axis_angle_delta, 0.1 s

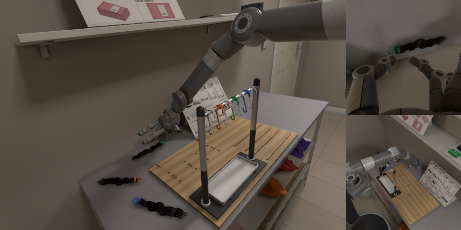R 854 -145 69, 54 8 -84, 36 88 31, 31, tips 0 -29 176, 30 124 157, 0 26 178, -30 121 161. Base. Camera 314 541 588, 49 -76 -42, -86 -49 -12

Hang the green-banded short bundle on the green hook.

position: 1.5 0.1 -1.3; rotation: -0.71 -0.70 0.08 0.2; gripper: 3.2; thumb: 0.0 0.0 0.0; index: 0.0 0.0 0.0; middle: 0.0 0.0 0.0; ring: 0.0 0.6 -0.4
base: 0.0 0.0 0.0
